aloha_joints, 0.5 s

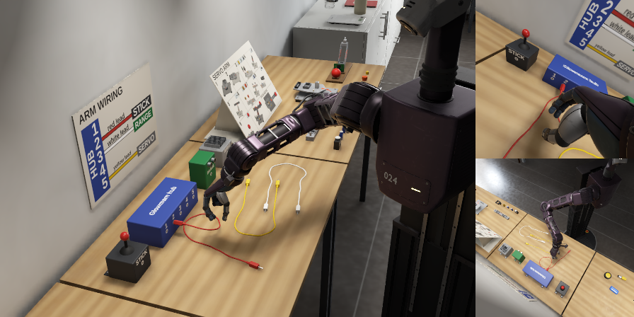R joints -52 49 37 116 36 -63 76, 255 -478 104, 11 25 -96, 39 -90 -19, 25, tips 12 20 104, 20 58 105, 6 58 105, -8 34 56, -18 32 50. Torso joints 771. Base. Camera 971 540 1003, -53 -68 -50, -78 63 -4
[-0.912, 0.848, 0.638, 2.017, 0.631, -1.092, 1.331, 0.32, 0.012, 0.020, 0.104, 0.020, 0.058, 0.105, 0.006, 0.058, 0.105, -0.008, 0.034, 0.056, -0.018, 0.032, 0.050, 0.771, 0.000, 0.000, 0.000]

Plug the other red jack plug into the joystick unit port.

[-0.940, 0.701, 0.672, 2.036, 0.929, -0.796, 0.381, 0.32, 0.012, 0.020, 0.104, 0.019, 0.058, 0.105, 0.006, 0.058, 0.105, -0.008, 0.034, 0.055, -0.018, 0.033, 0.050, 0.771, 0.000, 0.000, 0.000]
